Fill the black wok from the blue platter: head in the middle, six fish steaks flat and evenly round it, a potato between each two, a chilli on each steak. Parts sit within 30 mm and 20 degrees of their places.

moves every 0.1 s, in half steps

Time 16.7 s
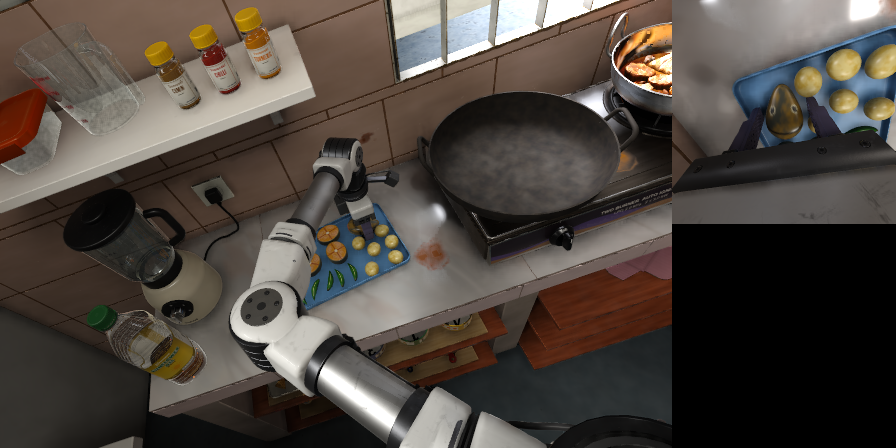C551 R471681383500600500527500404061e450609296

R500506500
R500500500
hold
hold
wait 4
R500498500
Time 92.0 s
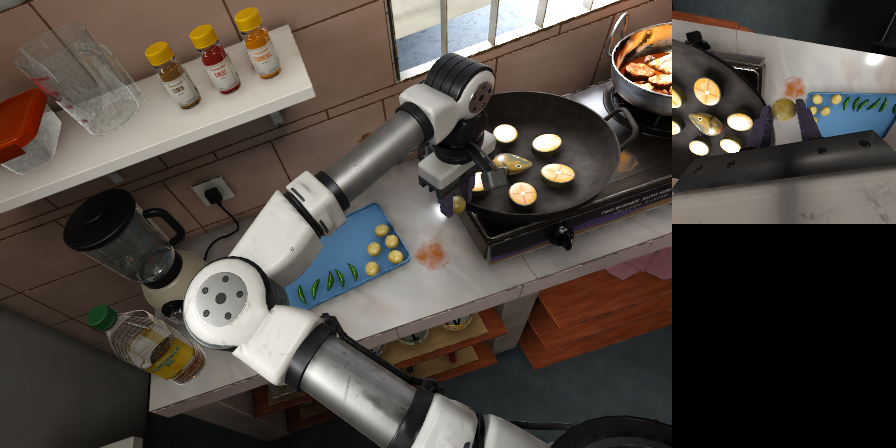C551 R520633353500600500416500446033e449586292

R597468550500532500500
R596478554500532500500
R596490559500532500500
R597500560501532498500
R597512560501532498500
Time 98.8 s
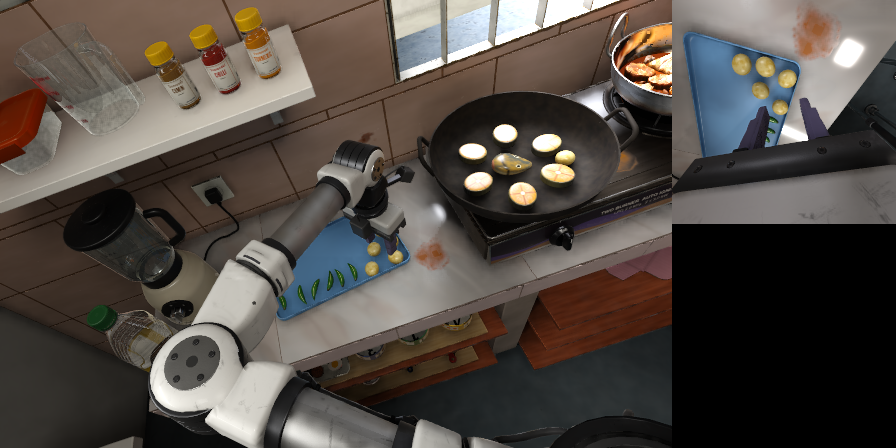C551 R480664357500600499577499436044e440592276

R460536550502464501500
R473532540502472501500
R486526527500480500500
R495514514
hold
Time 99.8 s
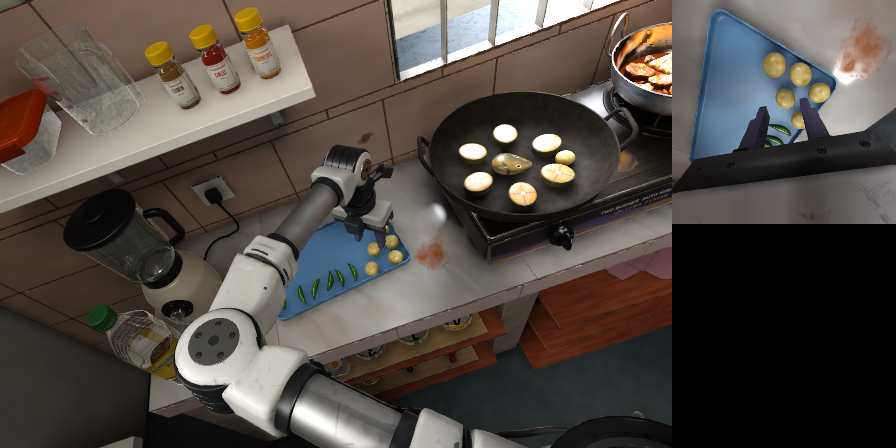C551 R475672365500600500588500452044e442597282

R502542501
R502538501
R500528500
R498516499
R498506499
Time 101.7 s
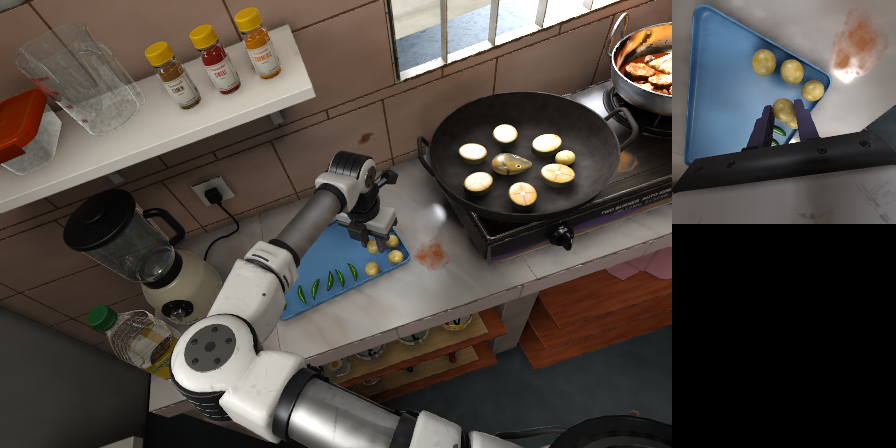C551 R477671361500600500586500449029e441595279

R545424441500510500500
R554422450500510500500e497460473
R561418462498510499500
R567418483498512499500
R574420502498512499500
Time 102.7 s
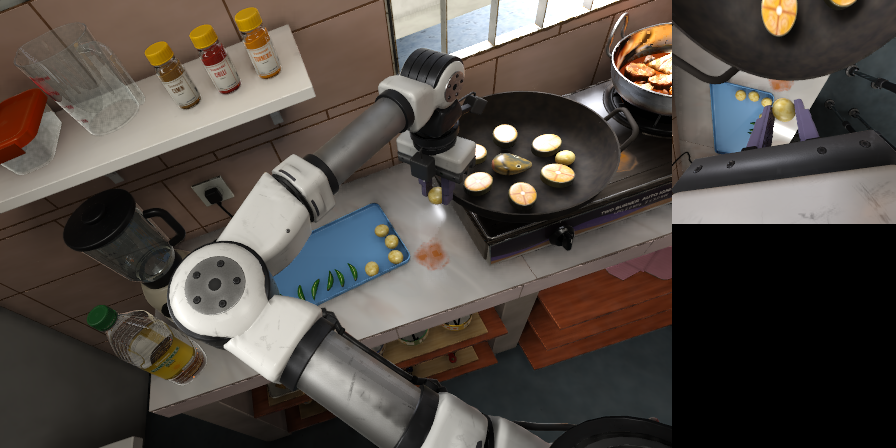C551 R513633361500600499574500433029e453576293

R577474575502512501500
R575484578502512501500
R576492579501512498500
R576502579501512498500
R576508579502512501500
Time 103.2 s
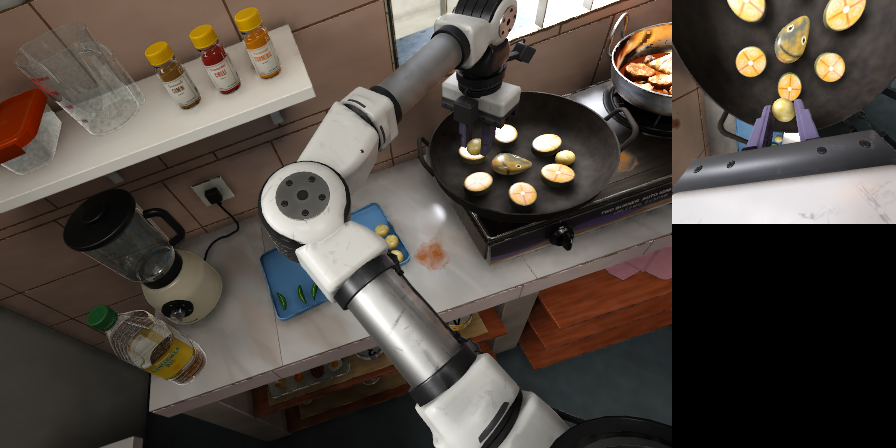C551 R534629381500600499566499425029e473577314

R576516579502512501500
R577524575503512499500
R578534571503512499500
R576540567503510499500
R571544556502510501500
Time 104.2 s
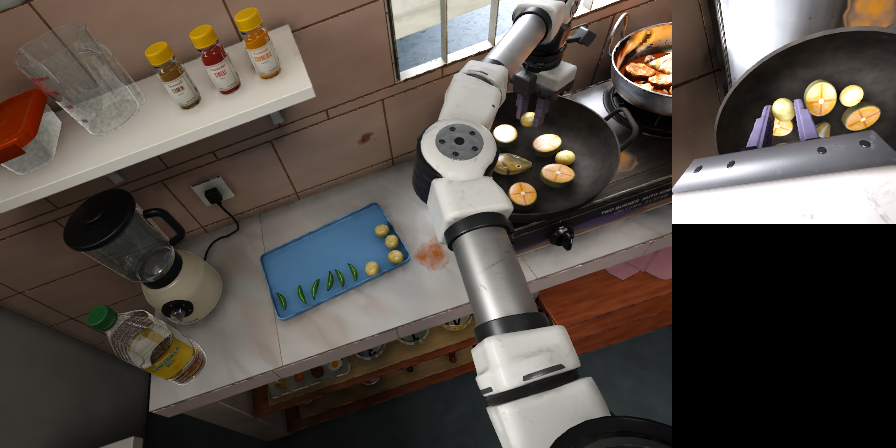C551 R565645407500600500554500416029e512589333

hold
hold
R500514500
R499526502
R499530502
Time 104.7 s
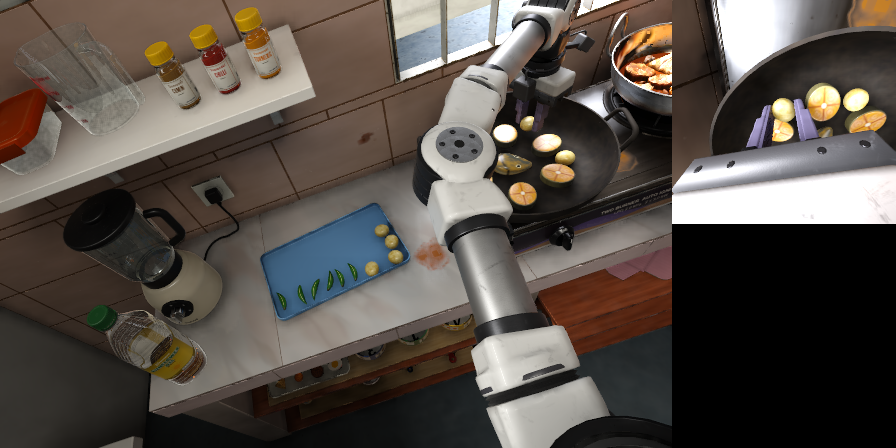C551 R565648407500600500554500416029e512591333

R500526500
R500518500
R500510500502500501510
R500504500502500501509
hold
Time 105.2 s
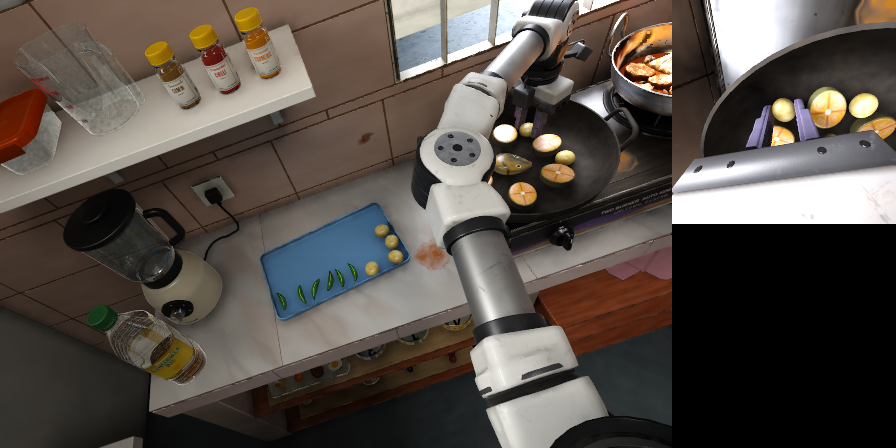C551 R565652407500600501554501416037e511593333

hold
hold
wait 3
R500486500
R497470498498502499500
R482450488498504499500
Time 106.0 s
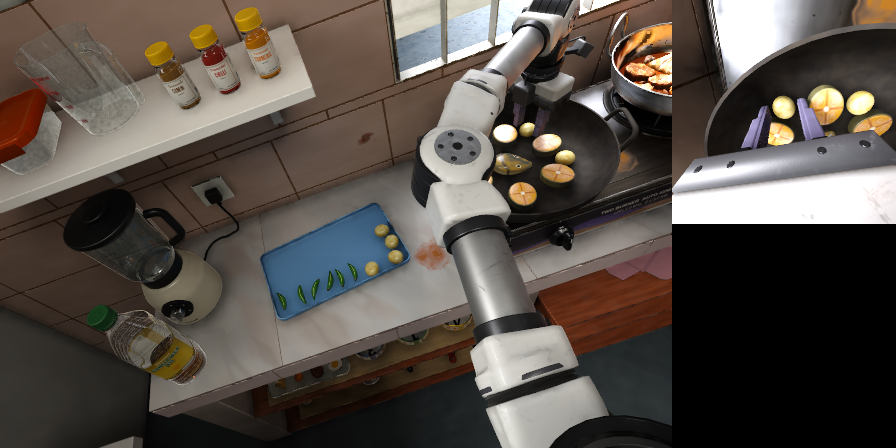C551 R565649407500600500553500415038e511591333

R461438476500508500506
R441438459500512500500
R430444447500514500500
R422452437500516500500
R421458431498516499500
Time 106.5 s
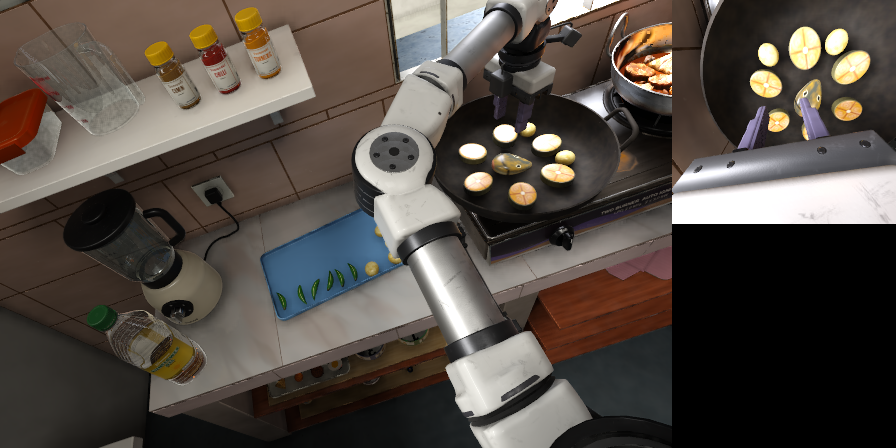C551 R550634395500600501544501410044e491582326

R421468428497516501500
R420478426497516501500
R420488423498516499500
R421498421498516499500
R422508419497518501500
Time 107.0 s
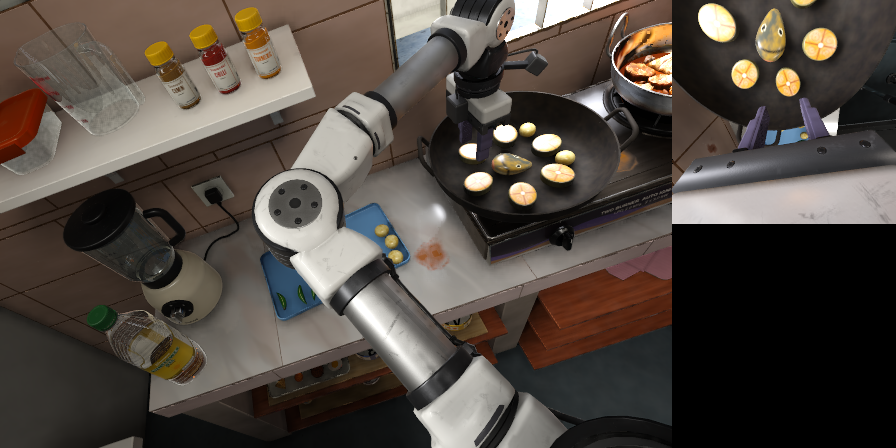C551 R528629376500600501530501405044e466577309

R424520421497518501500
R426534425498516499500
R428544428500516500500
R429558437500518500500
R431568448498518499500
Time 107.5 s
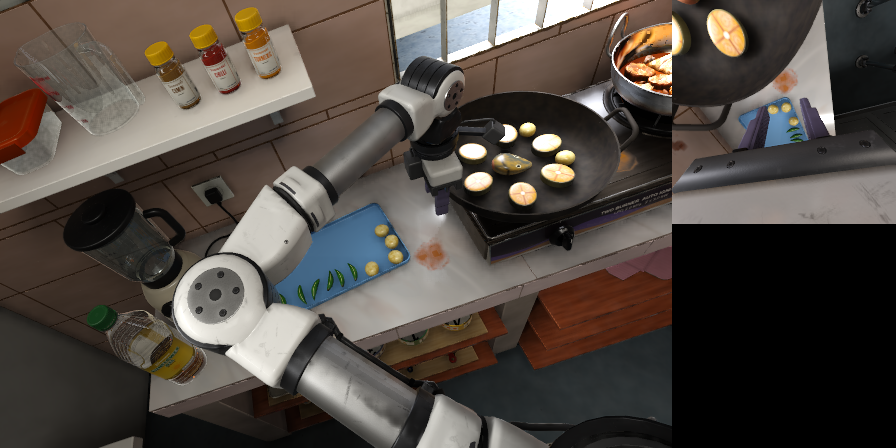C551 R508638357500600501514501401044e448582289

R433580466498516499500
R435586485500516500500
R439586511500516500500
R442580535499518502500
R445568559499518502500
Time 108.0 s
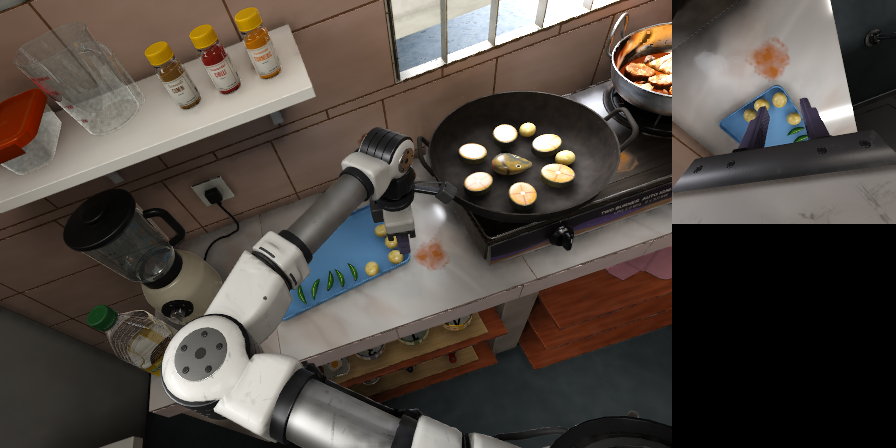C551 R491660356500600500499500400044e441595280

R449554577500516500500
R455536583500514500500
R461522578502512501500
R474514560502510501500
R483510539502506501500
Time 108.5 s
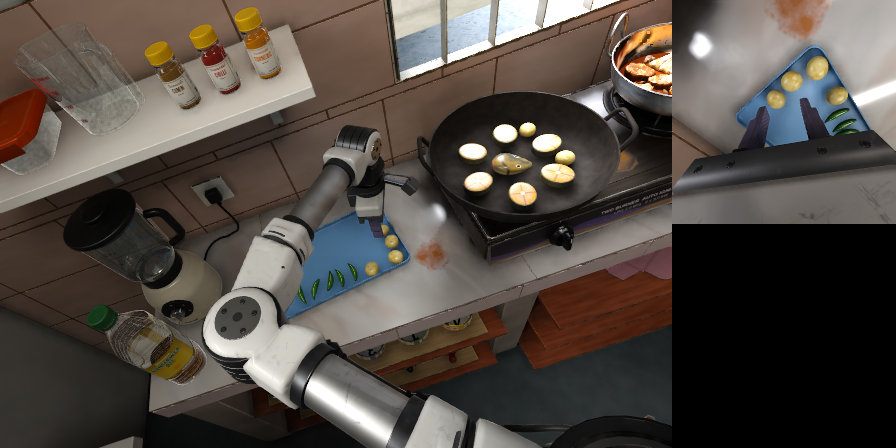C551 R481669375500600499486499401044e446601291

R494504520
hold
hold
hold
R500516500
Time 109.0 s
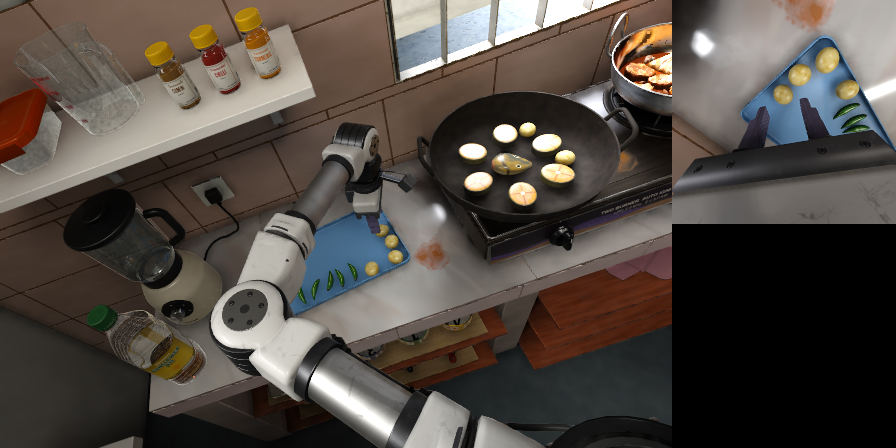C551 R480670377500600500485500401044e447602293

R500534500
R500544500
R500540500
R500528500
R500516500
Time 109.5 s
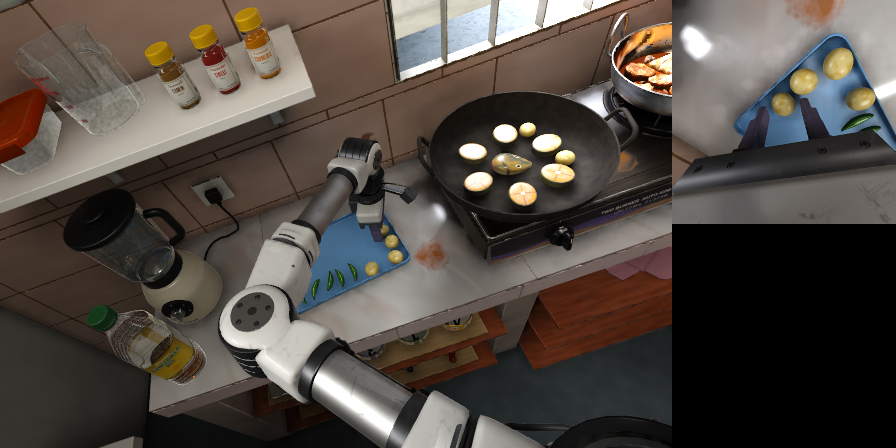C551 R480679377500600500485500401044e448606293

hold
hold
R500500500500498500480
hold
hold
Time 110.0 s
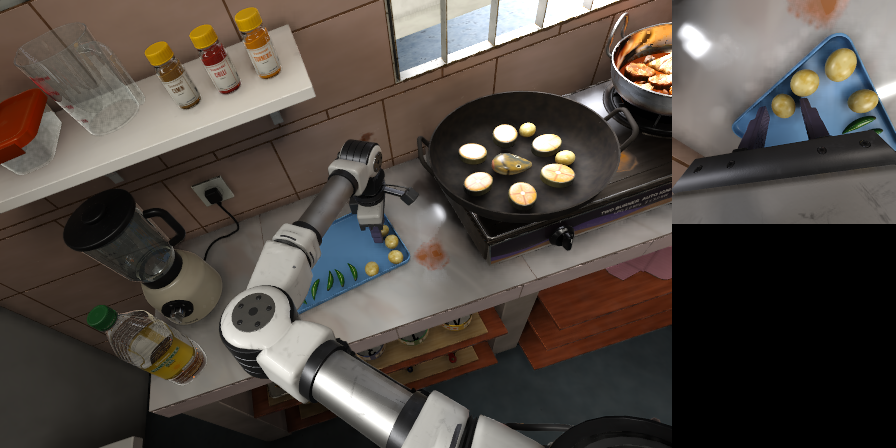C551 R480680377500600500486500401044e448607293

hold
hold
hold
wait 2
R500486500
R502472494500502500500
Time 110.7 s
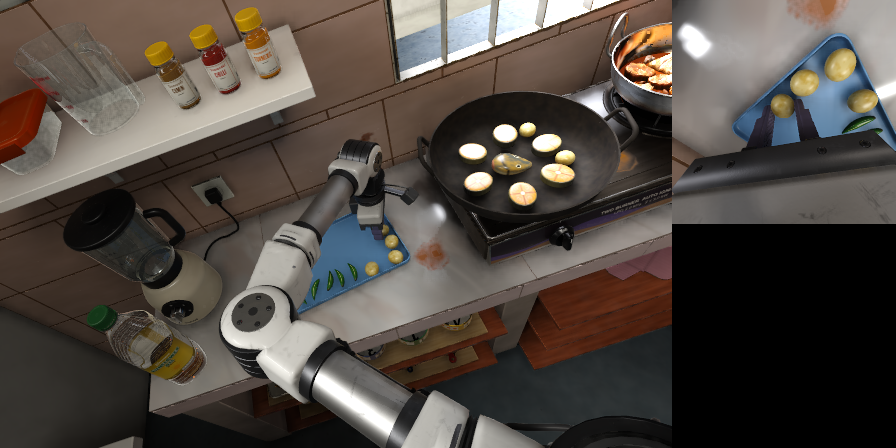C551 R480679377500600500486500401029e448606293

R511460474500508500500
R525454449500516500500e477482462
R539448430501522498500e477478455
R547446421498526499500
R551442423498528499500
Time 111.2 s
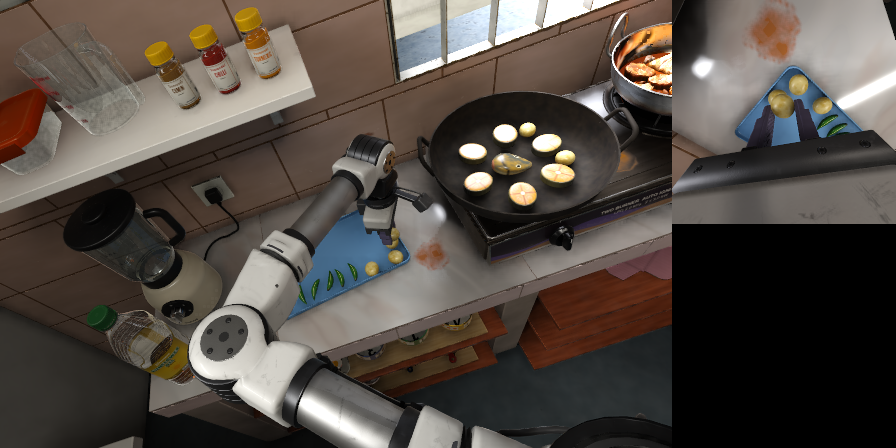C551 R487667363500600501471501404029e443600284

R554432433498528499500
R555422448498528499500
R557414466498528499500
R559410492498530499500
R560412515498530499500
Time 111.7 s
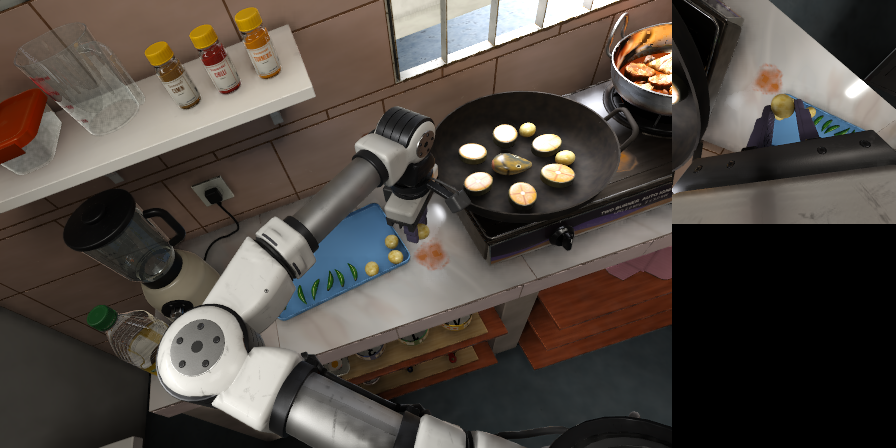C551 R502646352500600500447500415029e443589282

R558420543500528500500
R557432561500528500500
R556448577500530500500
R554462588500530500500
R553480595502530501500
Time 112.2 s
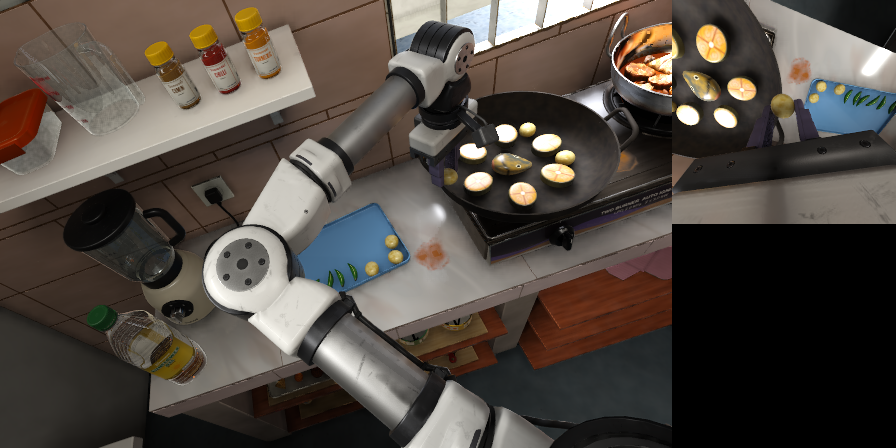C551 R517629368500600499426500432029e457582301

R552496597502530501500
R551512598503530499500
R550524597503530499500
R549536595502530501500
R546546588502530501500
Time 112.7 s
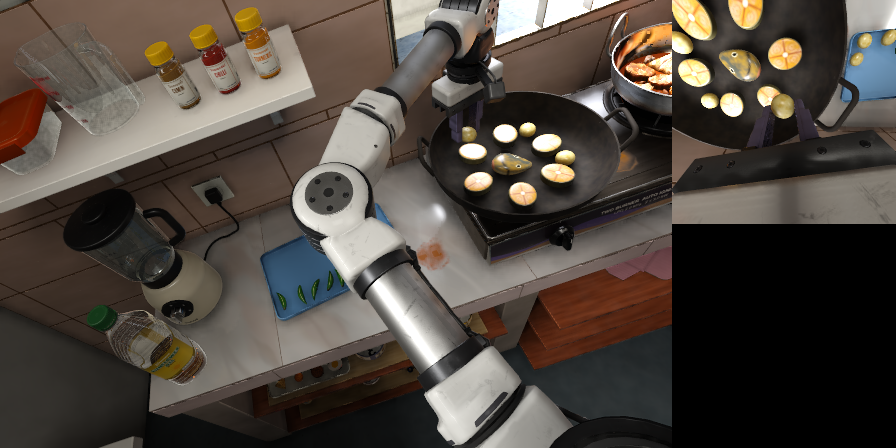C551 R531632393500600499411500455029e479586320

R542552577503528499500
R535552563503524499500
R523544545502518501500
R512534528502512501500
R505518513
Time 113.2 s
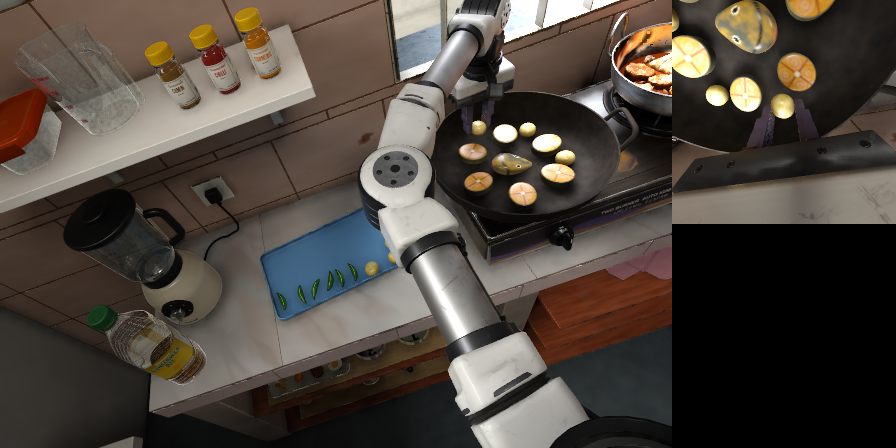C551 R539644408500600500403500474029e495592329

hold
hold
hold
R502510504
R504522505
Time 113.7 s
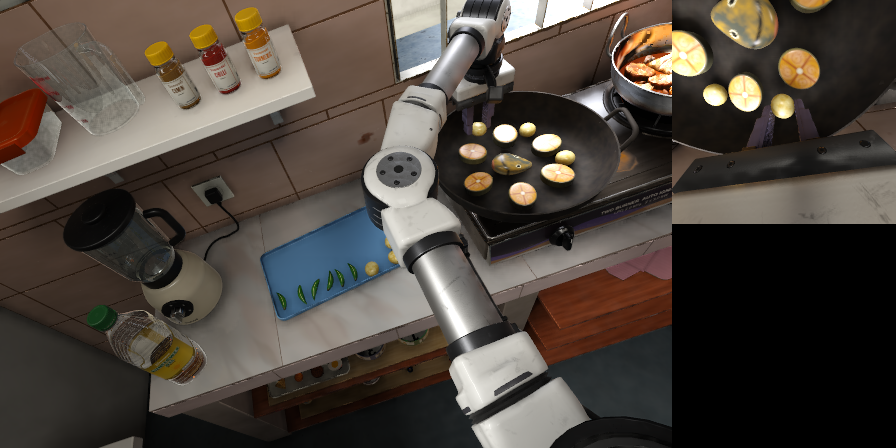C551 R540646409500600500403500474029e495593330

R503530502
R502530501
R500520500
R500512500500500500510
R500506500500500500509
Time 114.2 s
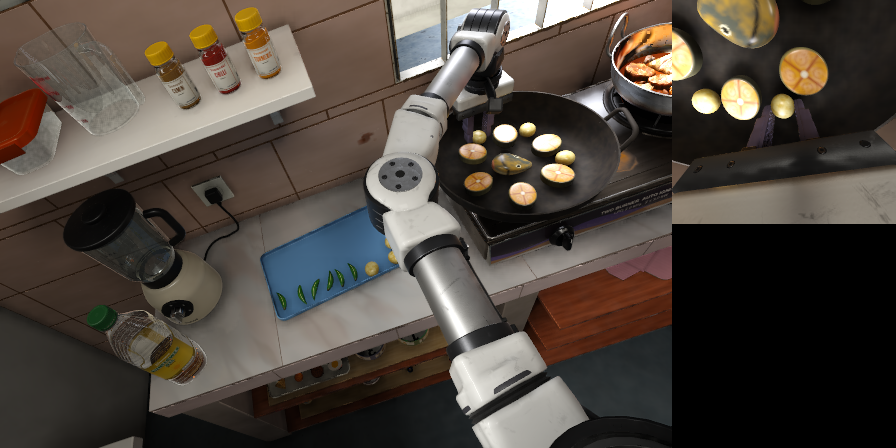C551 R540651409500600500403500474029e495596330

hold
hold
hold
hold
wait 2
R500486500
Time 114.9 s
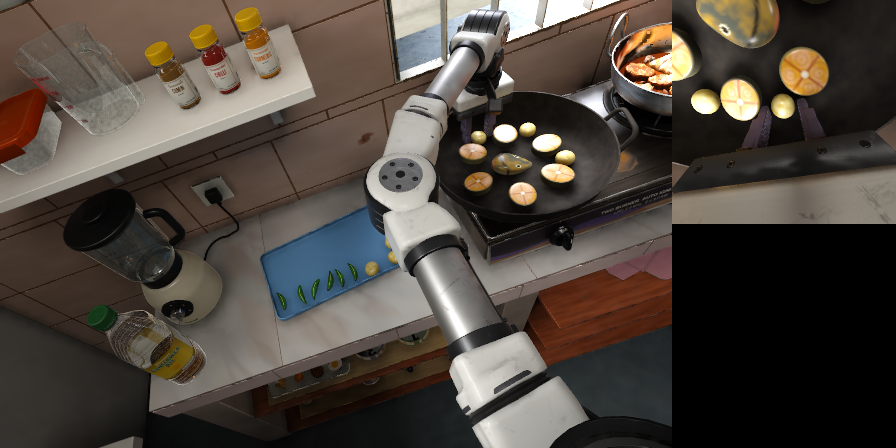C551 R540652409500600500403500474038e495596330

R498470496
R490448479
R481438458
R468436434500498500500
R459444418
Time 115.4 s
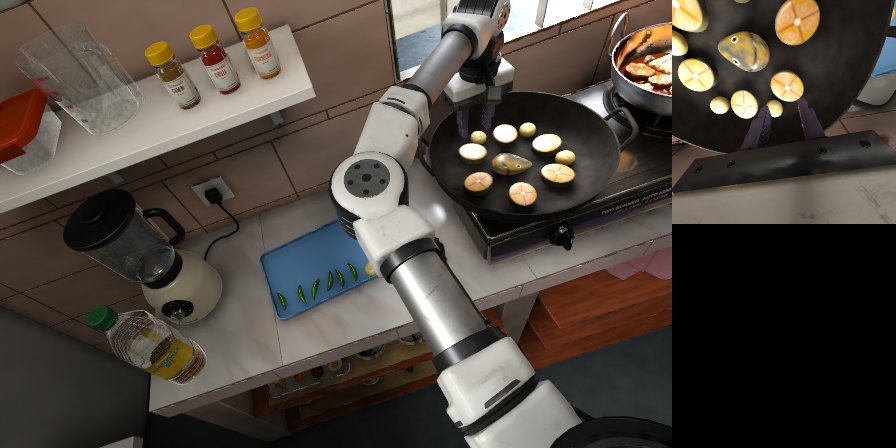C551 R535637399500600501404500473038e486589325

R454454408498496499500
R452462404
R449474402
R444484401497498501500
R442496401498496499500
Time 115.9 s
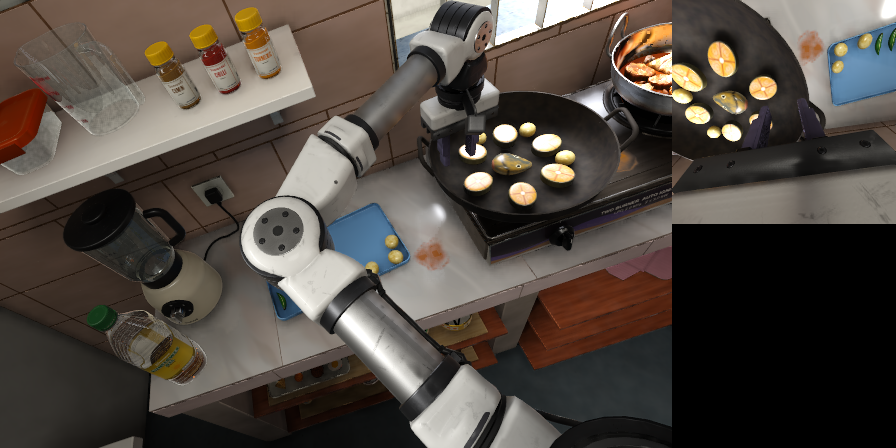C551 R521630373500600501404500471038e463584308

R439508405498496499500
R434526413
R431542423498498499500
R427556437498496499500
R424566452
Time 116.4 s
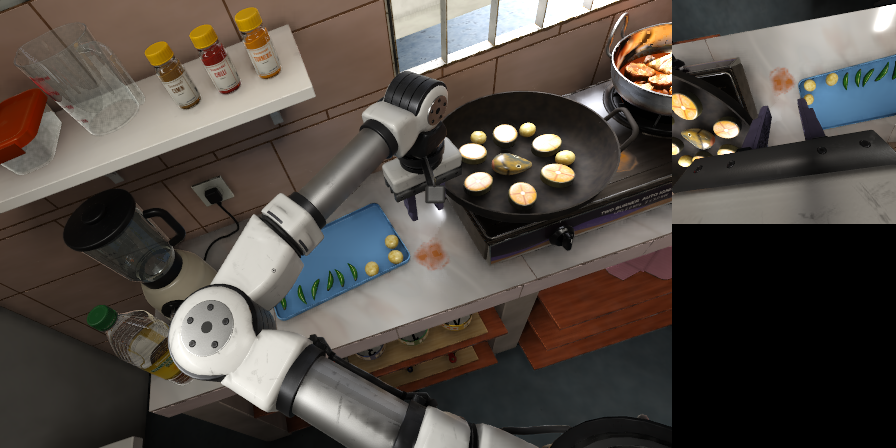C551 R503640353500600501405501468038e445588286

R424576469
R423580481499498502500
R423582495499496502500
R423580505500496500500
R430572513
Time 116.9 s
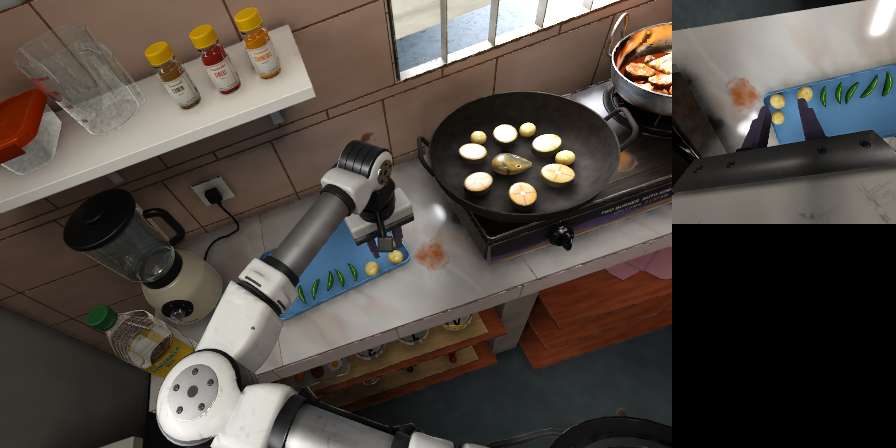C551 R482661351501600500406500466038e438600273

R438562516500498500500
R454548514
R470532508
R487514505
hold
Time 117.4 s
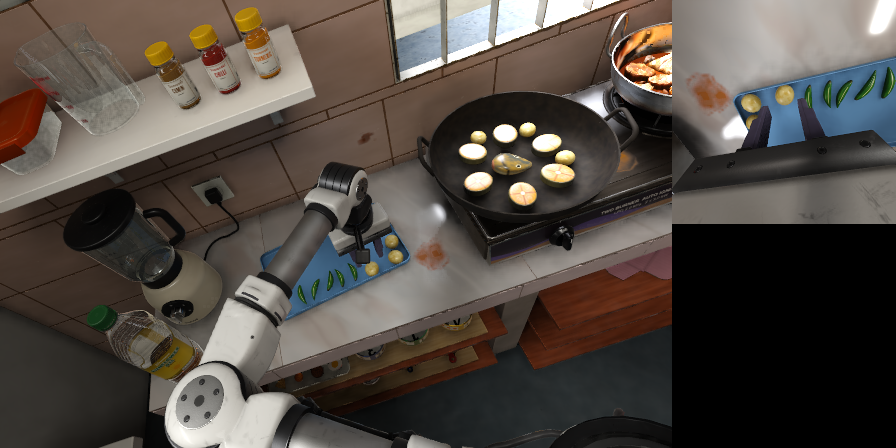C551 R474670354501600500406500465038e437605271

R500500500
hold
R500502500
R500518500500502500500
R501534498500504500500
R501540498
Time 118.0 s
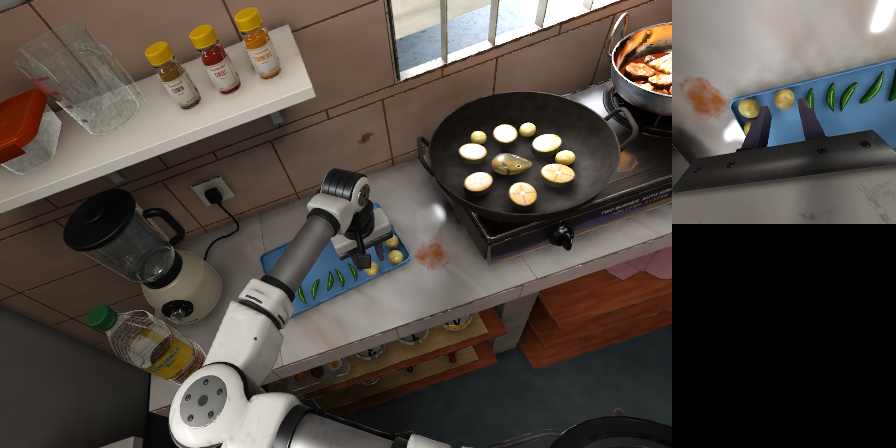C551 R474675354500600500406500467038e437607271

R500538500
R500530500
R500516500
R500506500
hold
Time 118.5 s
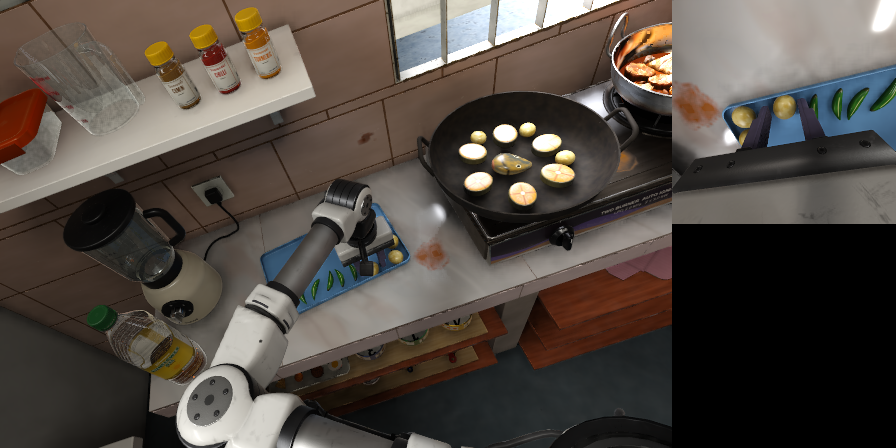C551 R474680354500600500406500467038e438610271

hold
R500500500500500500487
hold
hold
hold
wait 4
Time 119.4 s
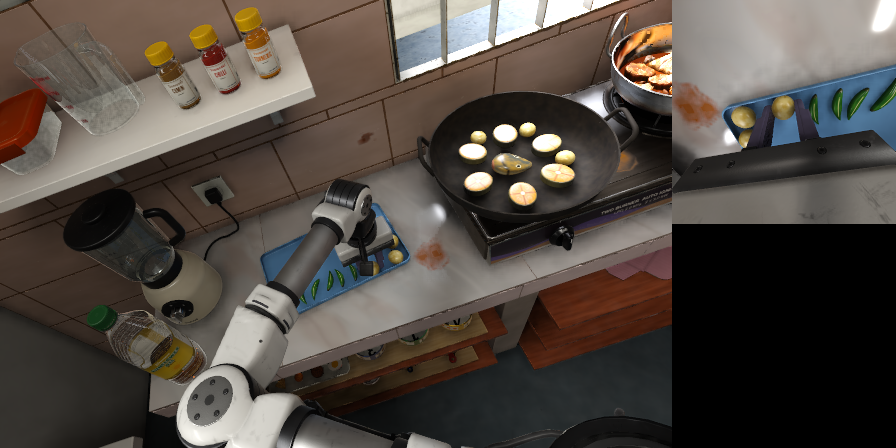C551 R474680354500600500406500467029e438610271

R500486500e499500497
R503468499
R513448495500488500500
R528432488500474500500
R542422485499466502500
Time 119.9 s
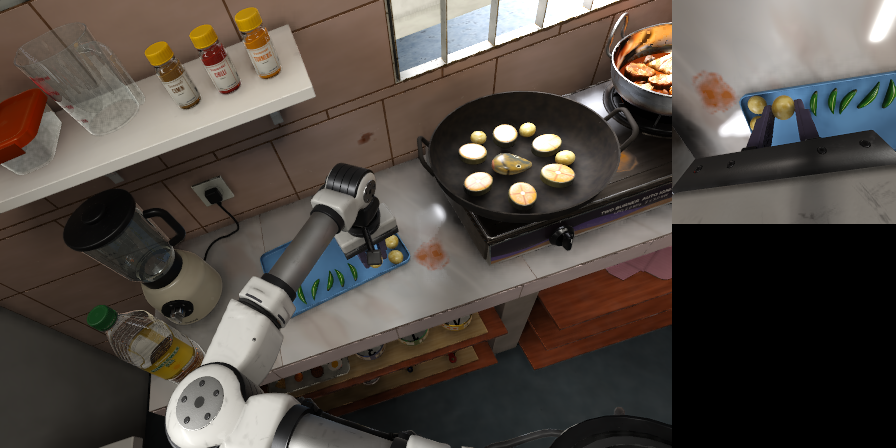C551 R478668352500600500410500456029e437606270

R549422485499464502500
R554426489500462500500
R556430493500460500500
R560432498498460499500
R562434502498462499500
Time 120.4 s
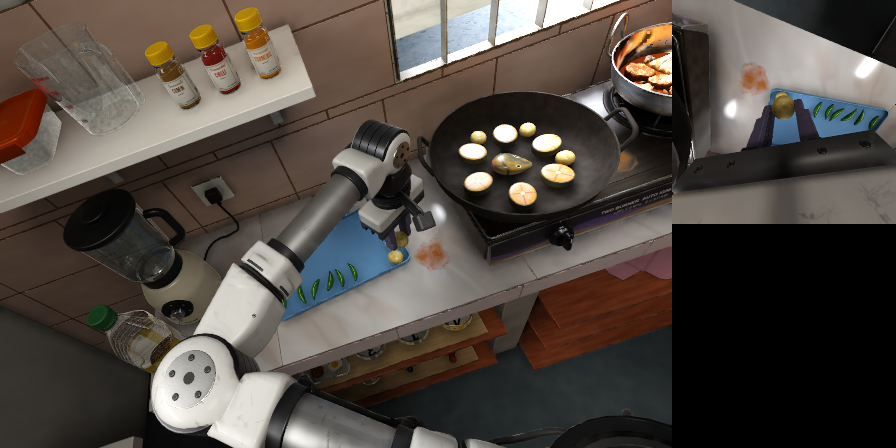C551 R493648350500600500431500427029e439595275

R562436509500462500500
R564440517500460500500
R566448528500460500500
R564454537500462500500
R562464550500462500500
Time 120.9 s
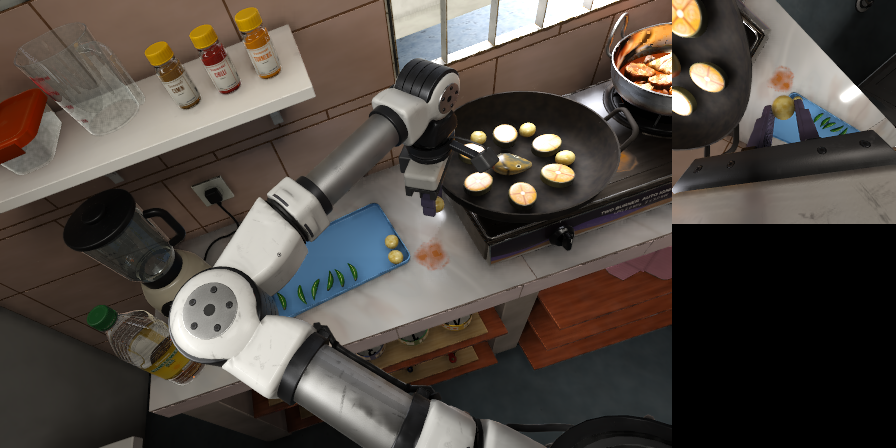C551 R510634356500600500461500408029e447584289

R558476560500460500500
R550492571500460500500
R543504578503462499500
R536518581503462499500
R529528581502462501500
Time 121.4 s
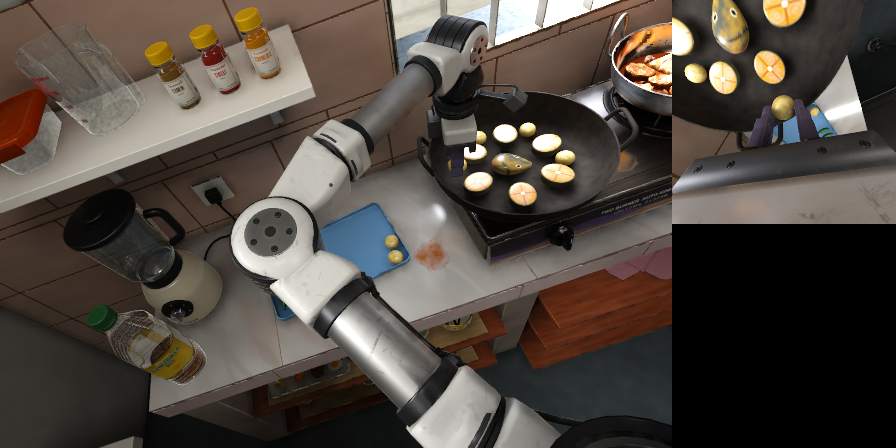C551 R522634376500600499497499400029e461581306

R523540576502462501500
R518548566502466501500
R511544547500474500500
R508536527501482498500
R502520511
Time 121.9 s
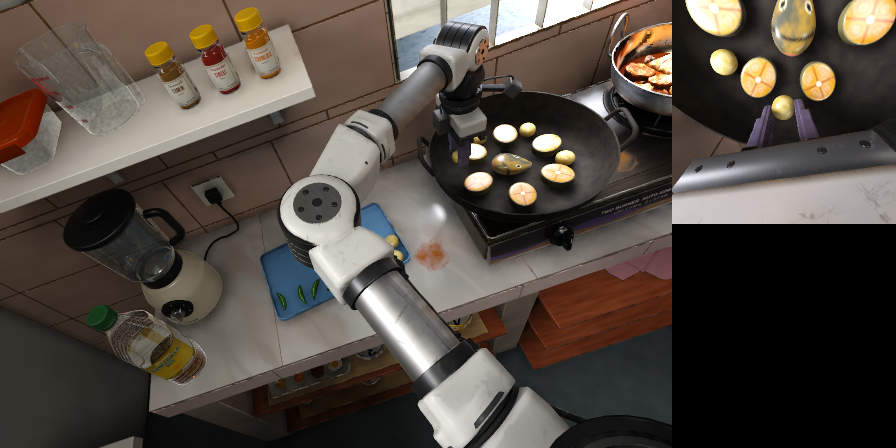C551 R526644389500600500521500402029e472586316

R501506503502498501500
hold
hold
R498514499
R497528501
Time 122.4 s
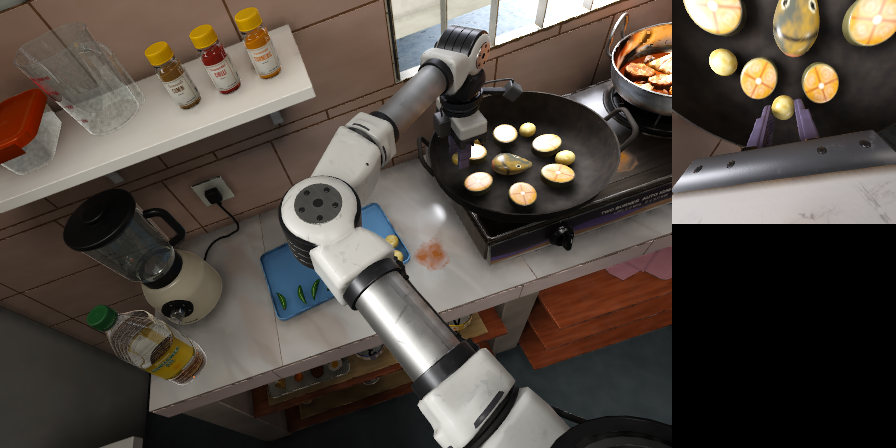C551 R526646389500600500521500402029e472587316

R499532502
R500526500
R501516498
R500510500500500500510
hold
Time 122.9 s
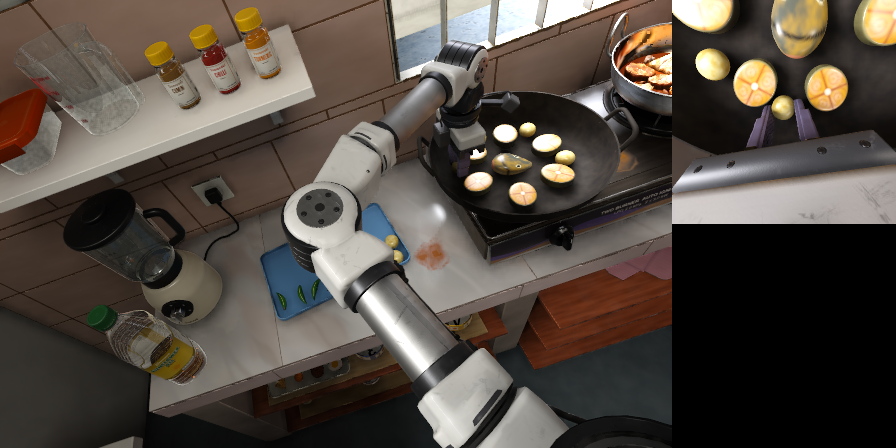C551 R526652389500600500521500402029e471590317

R500502500
hold
hold
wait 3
R500488500
R501472498500498500500
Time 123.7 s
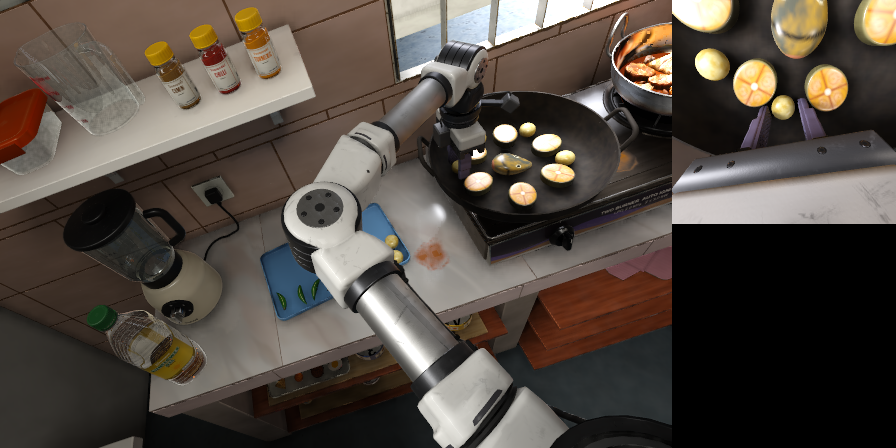C551 R526651389500600500521500402039e471590317

R503450485500490500500
R504434469500480500505
R499434448500472500500
R490444430500466500500e459468454
R476462418498464499500
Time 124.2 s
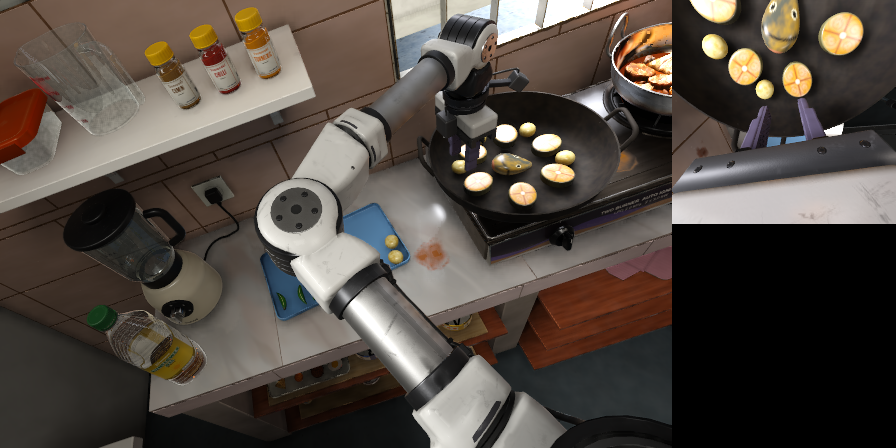C551 R526636379500600501540501408042e466581310

R466476416498462499500
R457490417498462499500
R450504422500462500500
R442518429498464499500
R438528438498464499500
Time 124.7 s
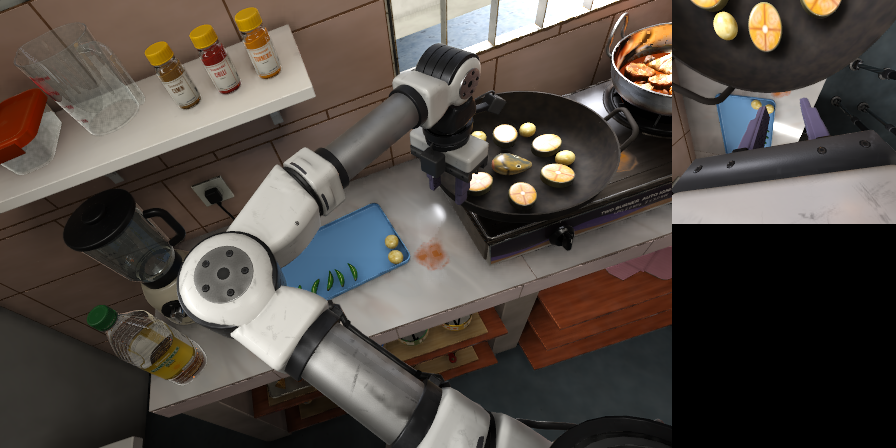C551 R514635358500600501568500427044e451577291

R434538447498462499500
R432546458499462502500
R430554471499464502500
R431562484500464500500
R436568502500464500500
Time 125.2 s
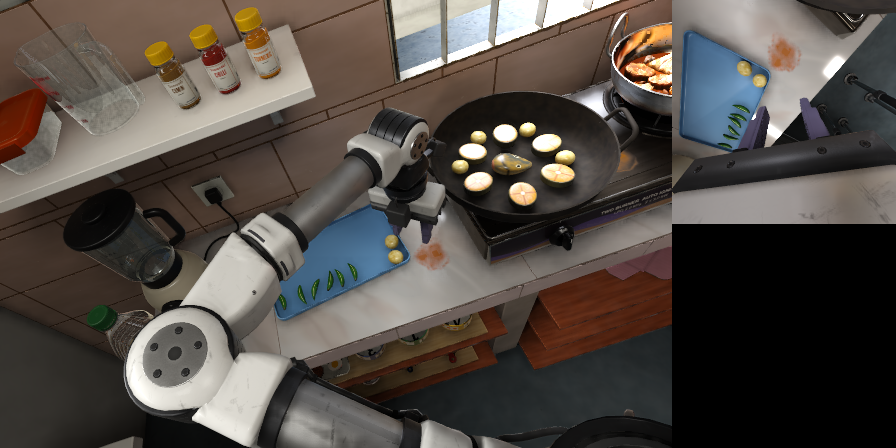C551 R496648348500600500589500454044e442581275

R444570522500464500500
R457570545500464500500
R469568563500464500500
R483556571499468502500
R497544568499472502500
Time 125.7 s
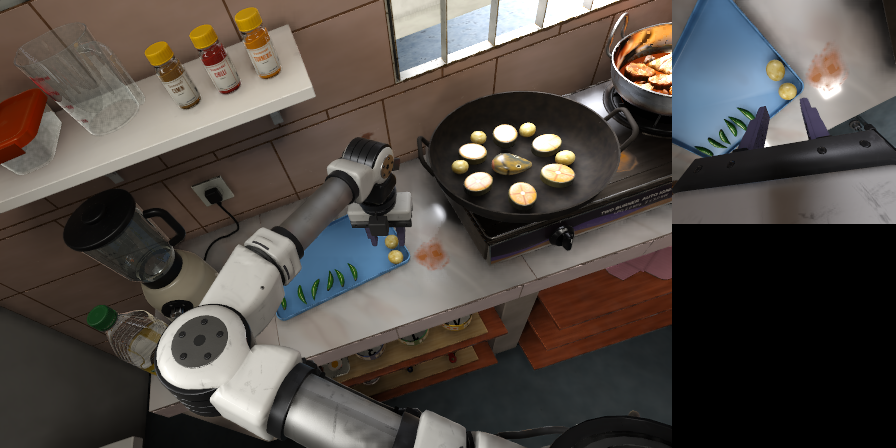C551 R485665360501600499599499485044e443590282

R504530554502480501500
R505520535502486501500
R503508517
hold
hold
hold
